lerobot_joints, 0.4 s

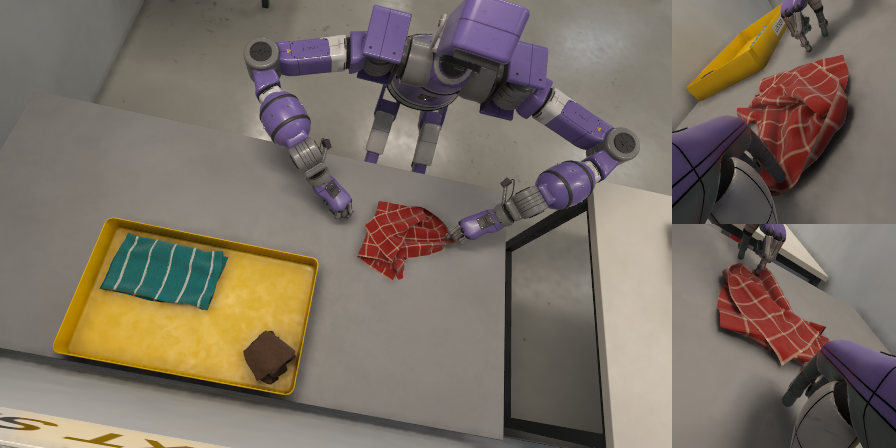R joints 103 76 -77 119 99 -47 -27, 462 -204 817, 5 7 -100, 47 88 8, 34, tips 15 13 124, 16 81 125, 6 43 74, -10 40 66. L joints 118 74 -94 125 89 -41 -10, 449 166 816, 4 -7 -100, -52 85 -8, 34, tips 17 -14 123, 15 -81 125, 7 -43 74, -10 -40 66. Torso joints 292. Base. Camera 939 -240 1882, -38 4 -93, -20 97 12
{"right_j1.pos": 103.4, "right_j2.pos": 76.3, "right_j3.pos": -76.7, "right_j4.pos": 119.0, "right_j5.pos": 99.3, "right_j6.pos": -46.9, "right_j7.pos": -26.9, "right_grip.pos": 35, "right_thumb_x.pos": 15.2, "right_thumb_y.pos": 13.4, "right_thumb_z.pos": 124.1, "right_index_x.pos": 15.5, "right_index_y.pos": 80.7, "right_index_z.pos": 125.0, "right_middle_x.pos": 6.4, "right_middle_y.pos": 43.5, "right_middle_z.pos": 73.8, "right_ring_x.pos": -9.8, "right_ring_y.pos": 39.8, "right_ring_z.pos": 65.7, "left_j1.pos": 118.4, "left_j2.pos": 73.9, "left_j3.pos": -94.4, "left_j4.pos": 125.5, "left_j5.pos": 89.0, "left_j6.pos": -41.0, "left_j7.pos": -9.7, "left_grip.pos": 35, "left_thumb_x.pos": 17.3, "left_thumb_y.pos": -13.6, "left_thumb_z.pos": 123.3, "left_index_x.pos": 15.2, "left_index_y.pos": -81.2, "left_index_z.pos": 125.1, "left_middle_x.pos": 6.5, "left_middle_y.pos": -43.2, "left_middle_z.pos": 73.9, "left_ring_x.pos": -9.8, "left_ring_y.pos": -40.2, "left_ring_z.pos": 65.9, "t1.pos": 291.9, "forward.pos": 0.0, "left.pos": 0.0, "turn_left.pos": 0.0}

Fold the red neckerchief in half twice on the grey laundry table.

{"right_j1.pos": 103.1, "right_j2.pos": 77.3, "right_j3.pos": -76.4, "right_j4.pos": 118.9, "right_j5.pos": 100.5, "right_j6.pos": -47.0, "right_j7.pos": -28.4, "right_grip.pos": 38, "right_thumb_x.pos": 14.9, "right_thumb_y.pos": 10.0, "right_thumb_z.pos": 124.7, "right_index_x.pos": 15.5, "right_index_y.pos": 80.8, "right_index_z.pos": 125.0, "right_middle_x.pos": 6.4, "right_middle_y.pos": 43.5, "right_middle_z.pos": 73.7, "right_ring_x.pos": -9.9, "right_ring_y.pos": 39.8, "right_ring_z.pos": 65.8, "left_j1.pos": 118.3, "left_j2.pos": 75.3, "left_j3.pos": -94.1, "left_j4.pos": 125.9, "left_j5.pos": 90.2, "left_j6.pos": -41.0, "left_j7.pos": -11.3, "left_grip.pos": 35, "left_thumb_x.pos": 13.8, "left_thumb_y.pos": -13.4, "left_thumb_z.pos": 124.3, "left_index_x.pos": 14.6, "left_index_y.pos": -81.4, "left_index_z.pos": 124.8, "left_middle_x.pos": 6.5, "left_middle_y.pos": -43.2, "left_middle_z.pos": 74.1, "left_ring_x.pos": -9.8, "left_ring_y.pos": -40.2, "left_ring_z.pos": 66.0, "t1.pos": 291.8, "forward.pos": 0.0, "left.pos": -0.2, "turn_left.pos": 0.0}
